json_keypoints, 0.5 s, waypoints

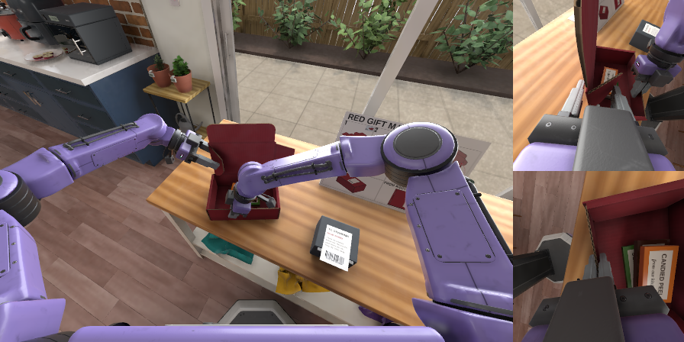R 433 81 51, 0 34 -94, 100 2 0, 7. L 578 139 171, -3 -82 -57, -100 4 -1, 50. Base. Head 0 50. Camera 125 -1 645, 64 0 -77, 0 -100 0
{"right": {"points": [433.7, 39.3, 163.3, 420.1, 80.4, 50.6, 446.9, 80.8, 50.7]}, "left": {"points": [581.0, 236.9, 239.8, 542.7, 140.3, 170.4, 612.5, 137.2, 171.4]}, "base": [0.0, 0.0, 0.000], "head": [0.001, 0.874]}

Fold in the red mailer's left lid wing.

{"right": {"points": [434.8, 40.5, 156.2, 424.7, 81.6, 43.5, 444.7, 81.8, 43.5]}, "left": {"points": [585.3, 235.5, 236.5, 569.4, 135.5, 170.9, 594.5, 134.4, 171.3]}, "base": [0.2, 0.0, 0.000], "head": [0.003, 0.873]}
